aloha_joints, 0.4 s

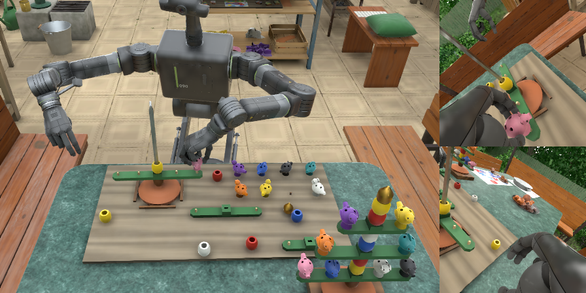R joints 95 62 -61 89 99 -67 -3, 595 -293 185, 6 24 -97, 85 50 17, 45, tips 15 17 124, 24 76 125, 6 77 125, -10 40 66, -22 39 60. L joints 108 38 -81 86 113 -71 -32, 555 99 152, 0 0 -100, -19 98 0, 30, tips 15 -25 124, 24 -70 125, 6 -70 125, -10 -42 56, -22 -42 51. Torso joints 155. Base. Camera 1520 297 999, -77 -10 -63, -14 99 2
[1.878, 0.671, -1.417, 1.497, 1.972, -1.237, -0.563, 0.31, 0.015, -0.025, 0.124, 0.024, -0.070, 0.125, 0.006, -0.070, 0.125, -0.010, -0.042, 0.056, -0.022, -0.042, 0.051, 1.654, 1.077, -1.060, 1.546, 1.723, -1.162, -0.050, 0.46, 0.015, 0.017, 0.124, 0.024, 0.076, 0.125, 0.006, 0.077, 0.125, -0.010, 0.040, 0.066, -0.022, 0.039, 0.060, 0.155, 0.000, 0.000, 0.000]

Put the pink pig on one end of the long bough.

[1.855, 0.687, -1.445, 1.508, 1.981, -1.197, -0.574, 0.16, 0.015, -0.031, 0.123, 0.023, -0.067, 0.125, 0.006, -0.068, 0.125, -0.010, -0.043, 0.056, -0.021, -0.041, 0.051, 1.656, 1.078, -1.060, 1.547, 1.723, -1.164, -0.050, 0.46, 0.015, 0.017, 0.124, 0.024, 0.076, 0.125, 0.006, 0.077, 0.125, -0.010, 0.040, 0.066, -0.021, 0.039, 0.060, 0.155, 0.000, 0.000, 0.000]
